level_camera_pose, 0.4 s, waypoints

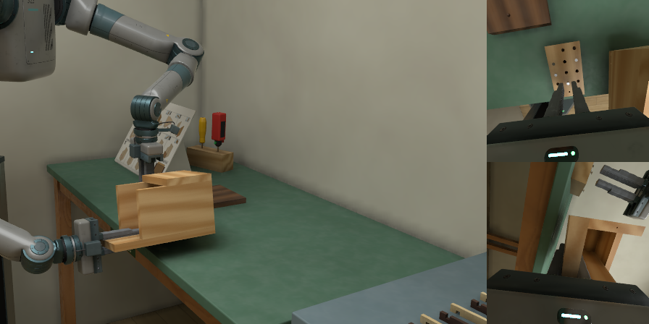R -238 553 1384, 86 0 52, -9 -98 16, 18. L -265 519 1607, 0 100 0, 54 0 -84, 20. Base. Camera 599, 1 25 97, 100 -3 0
R441638596586500552491402516018 L434630652500600500554500416020 B500500500

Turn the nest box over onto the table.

R438647598585498553498400499000
